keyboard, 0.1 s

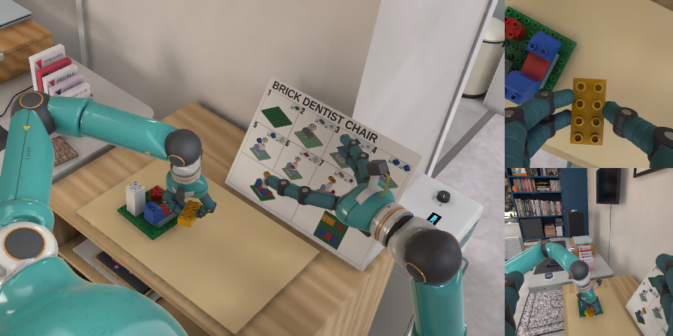R 153 638 729, -61 7 79, 79 -2 62, 126, tips 0 -75 146, 12 74 147, -12 74 147. L -42 1025 990, 7 97 24, 96 1 -29, 25, tips 0 21 144, 12 -21 146, -12 -21 146. Base. Camera 1140, 6 67 74, 100 -9 0

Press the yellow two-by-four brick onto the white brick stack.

L> a19 r6 w12 e4 x15
